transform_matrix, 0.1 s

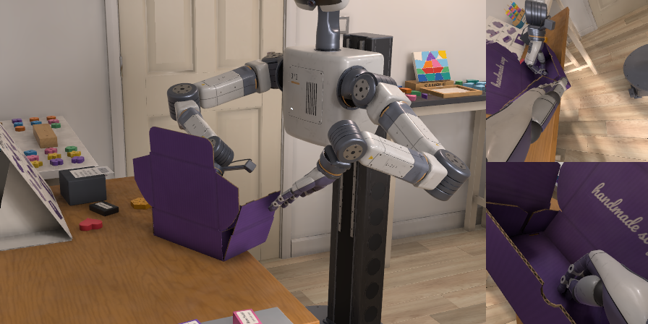R 575 156 833, 17 14 -98, 77 60 22, 0, tips 14 67 114, 22 45 121, 4 42 120, -12 51 121, -27 53 110. L 434 423 922, -3 9 -100, -29 95 9, 29, tips 55 -104 75, 26 -141 100, 4 -153 102, -17 -145 97, -40 -123 85. Base. Camera 1378 1544 1493, -53 -80 -28, -83 55 0
right matrix: -0.615 0.770 0.169 0.575 0.789 0.599 0.138 0.156 0.005 0.218 -0.976 0.833; gripper: 0.000; thumb: 0.014 0.067 0.114; index: 0.022 0.045 0.121; middle: 0.004 0.042 0.120; ring: -0.012 0.051 0.121; little: -0.027 0.053 0.110
left matrix: -0.955 -0.294 -0.025 0.434 -0.295 0.951 0.090 0.423 -0.003 0.093 -0.996 0.922; gripper: 0.029; thumb: 0.055 -0.104 0.075; index: 0.026 -0.141 0.100; middle: 0.004 -0.153 0.102; ring: -0.017 -0.145 0.097; little: -0.040 -0.123 0.085
base: 0.000 0.000 0.000

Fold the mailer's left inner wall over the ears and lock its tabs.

right matrix: -0.614 0.772 0.165 0.574 0.789 0.600 0.131 0.155 0.002 0.211 -0.977 0.827; thumb: 0.013 0.046 0.125; index: 0.024 0.051 0.123; middle: 0.003 0.051 0.125
left matrix: -0.960 -0.278 -0.021 0.450 -0.278 0.958 0.063 0.384 0.002 0.066 -0.998 0.932; thumb: 0.055 -0.103 0.075; index: 0.027 -0.144 0.096; middle: 0.004 -0.154 0.101
